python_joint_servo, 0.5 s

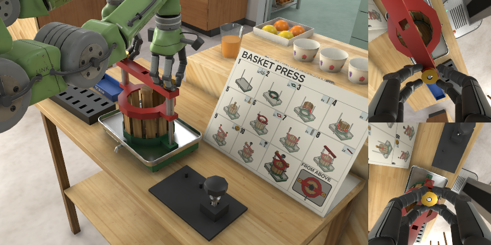R joints -18 -8 79 36 129 136 -54, 508 -55 251, -1 0 -100, -93 -37 1, 6, tips 20 -10 144, 18 12 145, -18 7 143, -18 -6 143. L joints -5 -14 87 33 50 -133 26, 515 160 253, 0 -1 -100, -88 47 0, 28, tips 19 22 146, 18 -22 146, -18 -22 147, -18 22 146. Torso joints 813. Base. Camera -22 -709 728, 54 61 -58, 75 -66 1
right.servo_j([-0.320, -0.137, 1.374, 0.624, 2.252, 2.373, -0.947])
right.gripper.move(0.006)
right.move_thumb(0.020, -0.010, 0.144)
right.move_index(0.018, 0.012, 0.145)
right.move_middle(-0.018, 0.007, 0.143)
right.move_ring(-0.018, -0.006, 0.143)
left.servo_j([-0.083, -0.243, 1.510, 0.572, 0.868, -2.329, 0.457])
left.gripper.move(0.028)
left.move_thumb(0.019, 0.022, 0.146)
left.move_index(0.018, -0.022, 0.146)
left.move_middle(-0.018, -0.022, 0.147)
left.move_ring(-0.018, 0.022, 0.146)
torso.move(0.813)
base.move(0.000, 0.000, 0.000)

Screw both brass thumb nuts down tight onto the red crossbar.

right.servo_j([-0.317, -0.087, 1.194, 0.835, 2.139, 2.529, -0.001])
right.gripper.move(0.000)
right.move_thumb(0.018, 0.010, 0.133)
right.move_index(0.019, -0.020, 0.125)
right.move_middle(-0.017, -0.018, 0.128)
right.move_ring(-0.017, 0.017, 0.130)
left.servo_j([-0.084, -0.248, 1.513, 0.574, 0.868, -2.329, 0.459])
left.move_thumb(0.019, 0.022, 0.147)
